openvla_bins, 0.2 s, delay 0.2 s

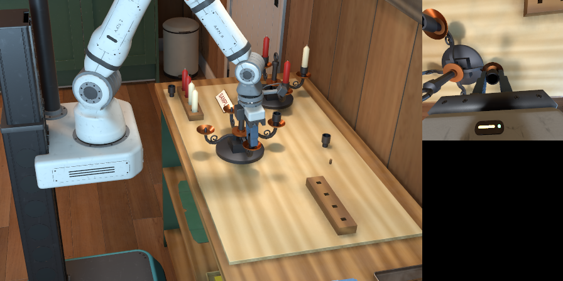R 117 -5 1694, 7 83 56, 24 53 -81, 26. Base. Camera 998, 3 -85 -52

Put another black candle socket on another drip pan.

128 128 128 128 128 128 85 128 128 128
